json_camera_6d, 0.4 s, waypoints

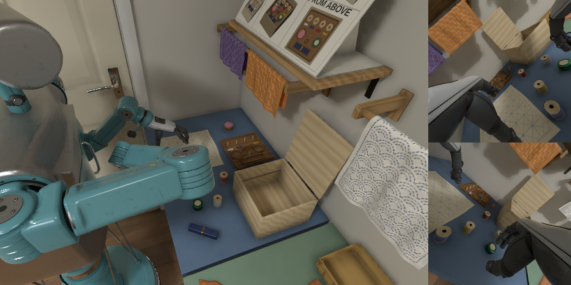R -140 150 872, 7 73 68, 97 -20 11, 40, tips 15 19 125, 21 74 125, 4 74 126. L -168 6 1017, 15 72 68, -97 23 -3, 96, tips 15 12 123, 21 -106 124, 4 -106 125. Base. Camera 807, 2 -75 -67
{"right": {"position": [-0.140, 0.150, 0.872], "rotation": [-0.212, -0.653, 0.727, 0.975, -0.196, 0.108], "gripper": 0.040, "thumb": [0.015, 0.019, 0.125], "index": [0.021, 0.074, 0.125], "middle": [0.004, 0.074, 0.126]}, "left": {"position": [-0.168, 0.006, 1.017], "rotation": [0.179, 0.655, -0.734, -0.972, 0.232, -0.029], "gripper": 0.096, "thumb": [0.015, 0.012, 0.123], "index": [0.021, -0.106, 0.124], "middle": [0.004, -0.106, 0.125]}, "base": [0.000, 0.000, 0.000]}

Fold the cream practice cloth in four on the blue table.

{"right": {"position": [-0.141, 0.150, 0.872], "rotation": [-0.213, -0.653, 0.727, 0.974, -0.197, 0.108], "gripper": 0.040, "thumb": [0.016, 0.020, 0.125], "index": [0.021, 0.074, 0.125], "middle": [0.004, 0.074, 0.126]}, "left": {"position": [-0.169, 0.006, 1.017], "rotation": [0.179, 0.656, -0.734, -0.972, 0.232, -0.029], "gripper": 0.096, "thumb": [0.015, 0.012, 0.123], "index": [0.021, -0.106, 0.124], "middle": [0.004, -0.106, 0.125]}, "base": [0.038, 0.083, 0.145]}
